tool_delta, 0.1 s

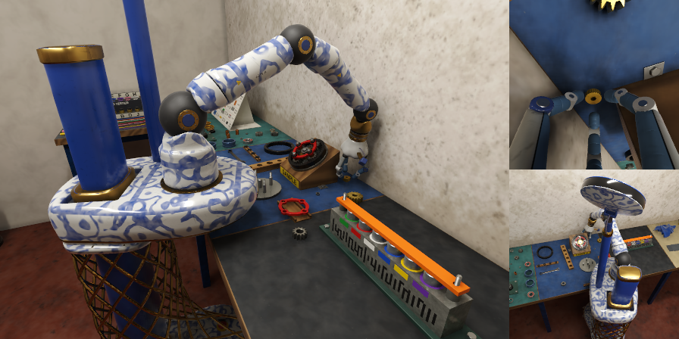R 320 475 994, -8 97 22, -87 -17 46, 36, tips 0 -26 147, 23 13 147, -22 13 146. Base. Camera 509, -2 41 91, 100 4 0

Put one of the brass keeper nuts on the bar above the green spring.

R501499511500500500495t500504499i495497499m504497499 B500500500
